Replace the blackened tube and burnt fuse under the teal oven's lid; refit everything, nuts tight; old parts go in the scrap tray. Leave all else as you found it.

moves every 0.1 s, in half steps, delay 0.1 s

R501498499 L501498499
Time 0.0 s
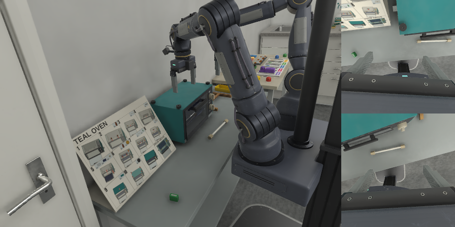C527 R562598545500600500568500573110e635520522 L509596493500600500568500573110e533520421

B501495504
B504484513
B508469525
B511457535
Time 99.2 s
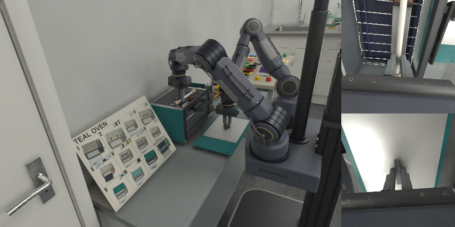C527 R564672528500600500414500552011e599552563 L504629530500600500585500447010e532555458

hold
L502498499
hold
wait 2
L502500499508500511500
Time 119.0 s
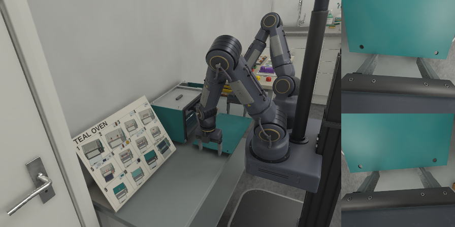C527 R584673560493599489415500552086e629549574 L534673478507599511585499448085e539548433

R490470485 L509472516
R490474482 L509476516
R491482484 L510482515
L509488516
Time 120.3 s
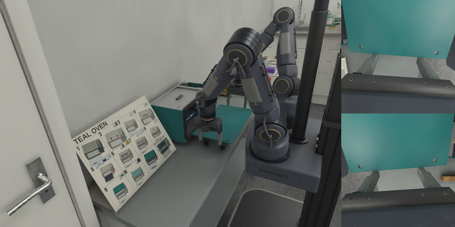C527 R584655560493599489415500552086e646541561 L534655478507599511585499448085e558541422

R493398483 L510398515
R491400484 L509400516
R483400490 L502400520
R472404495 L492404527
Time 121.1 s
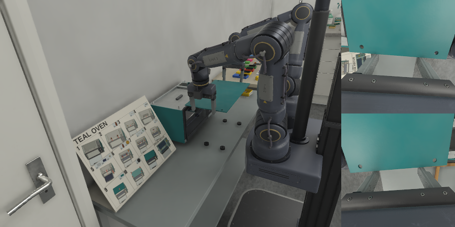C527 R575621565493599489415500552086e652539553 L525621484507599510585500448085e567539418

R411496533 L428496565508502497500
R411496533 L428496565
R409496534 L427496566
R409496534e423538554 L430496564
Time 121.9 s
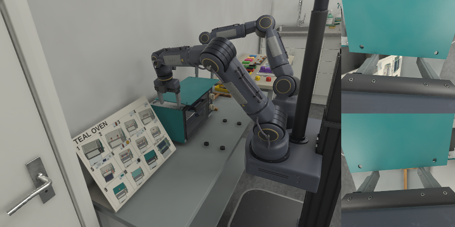C527 R539621587494599488415501552086e619553577 L489621506508599511585499448085e534551439

R462506502 L481506533
R481512491 L499512523
R490506485 L509508516
hold
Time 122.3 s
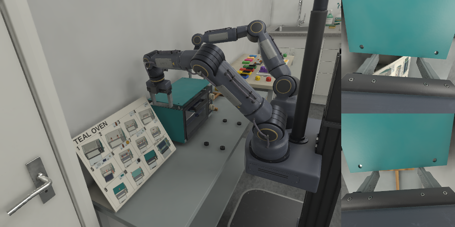C527 R532624592493599489415500552086e612558580 L482624510508599511585499448085e528556444

L512494514
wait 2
R495492482 L513494515
R496492483 L513496515
R496496483497498502500 L515498514
R495500482498498501500 L512500514
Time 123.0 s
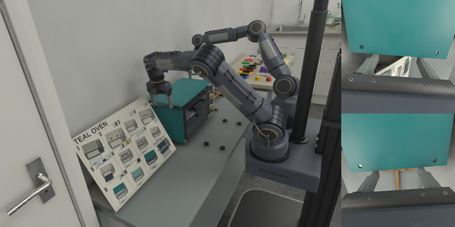C527 R532624592493599489415500552086e612557580 L482624510507599511585500448085e528556445

R495498482508498497500 L511498512495502503500
R494494485518498490500 L511494512484502511500
R495492486521498488500 L511492512479502515500
R494496485519498489500 L511496512480502514500
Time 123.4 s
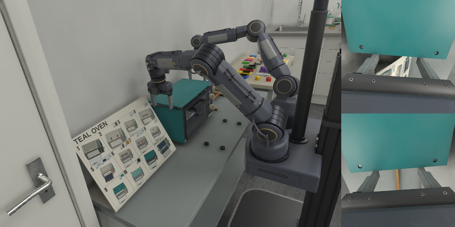C527 R532624592500600500415500552086e608556577 L482625510501600501585500448085e530555449

R494502485511498495500 L511502512490502507500
R495508482 L514508512
R493510483 L514510512
R493510483 L513508515
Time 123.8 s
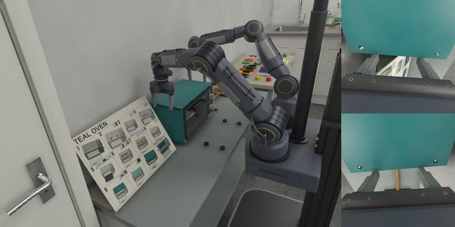C527 R532626592505599509415500552086e606556575 L481627510495600492585500448085e530555452

L513502515
R494496485
R494494485
hold
R495494486 L512498514
R503494498 L506500501
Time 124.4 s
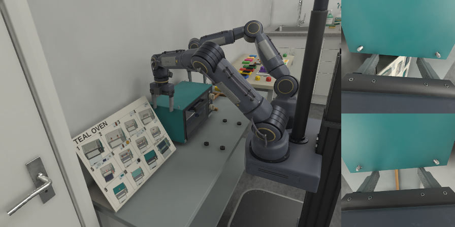C527 R532628592505599509415500552086e606557576 L481628510495600492585500448085e530555452

R510490510497498502460 L498498490505502497460
R511482512497500502460 L495486486503500498460
R508472501497504502460 L501472492504496499460
R517458483496508505464 L523454494506492498500
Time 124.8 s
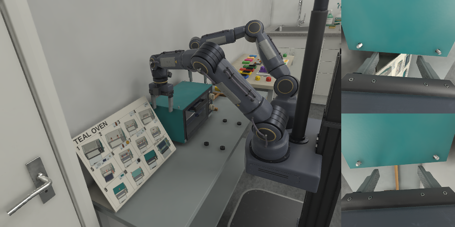C527 R533626594504600507415500552073e608556576 L481627508497600495585500448085e530554449

R531448464495510506500 L545444488508490497500
R549454441492516510500 L573452483510484498500
R560472426491520511500 L593470479513480498500
R564486421490520510500 L602484478514480495500
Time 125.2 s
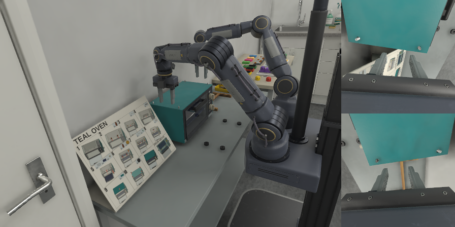C527 R539617586499600503419498559044e617550572 L490618506498600500589502455045e537549443

R565494418490518510500 L603494477514480495500
R566504420490516510500 L600504476512482496500
R567514421490518510500 L600512476512482496500
R560532426490520510500 L593530479514480495500
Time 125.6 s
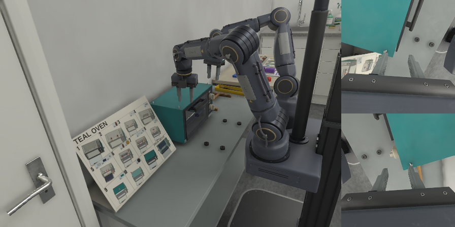C527 R554616568491600497429496570044e636542564 L512616501499599510595504469045e552541430

R553554433490520510500 L585552482514480495500
R537576452490520510500 L561574486514480495500
R521592471489520512500 L539590492514480495500
R510602486491518511500 L520602498511482495500
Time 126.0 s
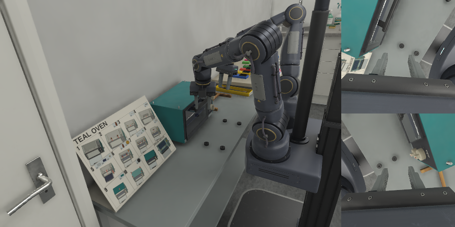C527 R565628555483598491441497581044e647540557 L530627498500598520599504484045e563539422

R501600494491516509500 L506602501510484498500
R497602500491516509500 L500602503510484498500
R497602500494516509500 L500600503512484496500
R499592498494514509500 L501594502510486498500
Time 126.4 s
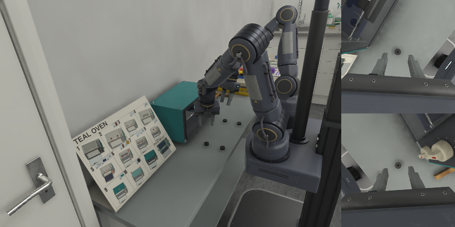C527 R565654553473596487454499589044e635543566 L532653498499596529600501499045e550542430

R500576497495510506500 L500578500509488499500
R502554499498506504500 L502554499
R502534499 L502534499
R502514499 L502516499
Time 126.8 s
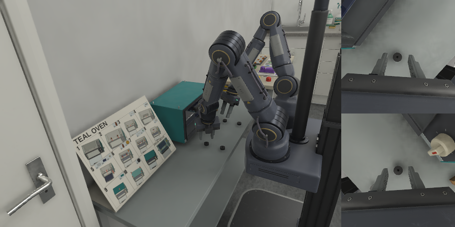C527 R565669553469594486460500592044e623547571 L532668498499594534600499506045e541546439

R502504499500500500500
hold
hold
hold
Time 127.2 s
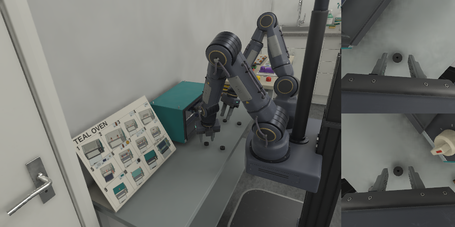C527 R565670553469594486460500592044e622547571 L532670498498594534600500506045e540547440

hold
R500498500
R499498498
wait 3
R502510499 L502508499
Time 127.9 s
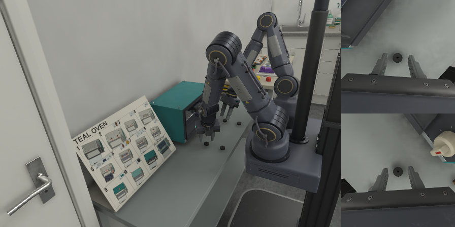C527 R565670553469594486460500592044e622547571 L532670498498594534600500506045e541547440

R502520499 L502520499501500502500
R502526499 L502524499
R503524500 L502522499
R503512498 L500512497
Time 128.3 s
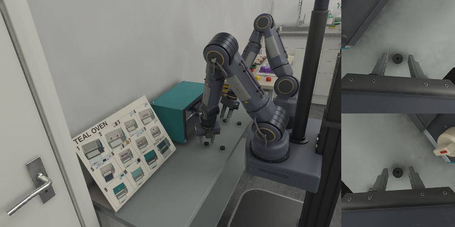C527 R565674553469594486460500592044e618549571 L532673498498594534600500506045e539548444

hold
R502498499 L502498499
R502500499500500500460 L502498499500500500460
R500500500500500500460 L500500500500500500460
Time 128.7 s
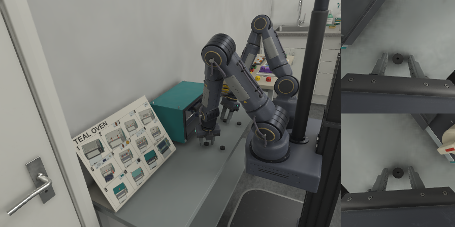C527 R565675552469594486460500592044e616550571 L532675498498594535600500506045e538549446

R500498500500500500460 L500500500500500500460
R502498499500500500463
hold
L502498499500500500468
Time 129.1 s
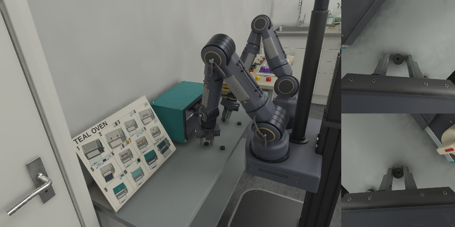C527 R565675553469594486460500592023e616550571 L532675498498594534600500506032e537549446

hold
hold
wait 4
R500490500 L501486502
R500476500 L500472500500498500500
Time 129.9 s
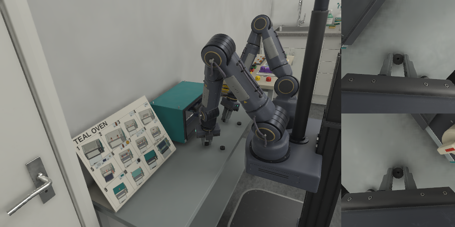C527 R565675553469594486460500592023e616550571 L532675498498594534600500506023e537549446

R500454503 L499454498500496500500
R495434503500504500500 L496440501500492500500
R491418509500510500500 L490430502500484500500
R486410512500514500500 L483422504500474500500
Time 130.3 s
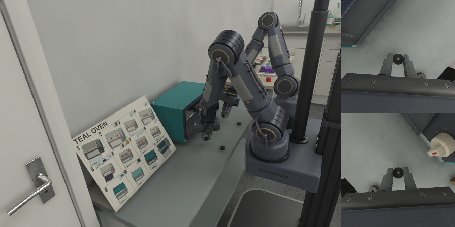C527 R564664553469594487462500593023e631545568 L531664498496594534599500511023e547543434

R483410514498514501500 L479412505500466500500
R481408515498514501500 L476400504500464500500
R481404515500516500500 L476394504500462500500
R480406514500516500500 L476398507500462500500
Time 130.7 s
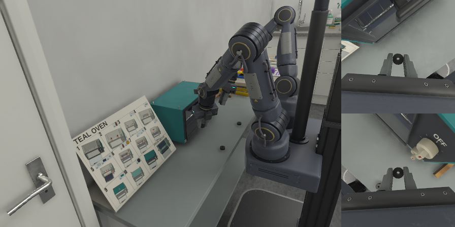C527 R561646557467594490471500596023e641541562 L526647499489594532595500533023e558540427

R477410519500516500500 L468406510500464500500
R471412525500516500500 L460414513500464500500
R460420533500518500500 L451428517500464500500
R449432543500518500500 L443440523500462500500
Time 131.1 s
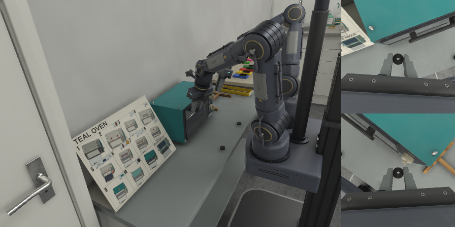C527 R555626561466594494483500599023e647540557 L519626501480594528582500558023e565539422

R441452551500518500500 L433456530500462500500
R432468557501518502500 L425470533500464503500
R429482559501516502500 L416484537500464503500
R428492560501514502500 L409490541501464502500
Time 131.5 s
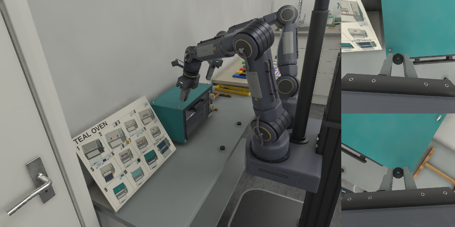C527 R542615572466594498497501600023e638541562 L505615508473594521562500579023e559539430

R426498562501516502500 L406496544501464502500e440522574
R428498560500516500500e428532536 L406498544501464502500
R428498560501514502500 L409500541501464502500
R431500558501514502500 L420500539501468502500
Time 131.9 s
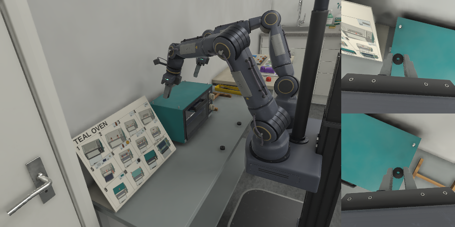C527 R524614587466594503510501599023e618549571 L481615518468594512535500594023e543545450

R443512547501512502500 L436506530501474502500
R463528531503508500500 L457516518501484502500
R483528514 L479522508501492502500
R497520502 L496524501
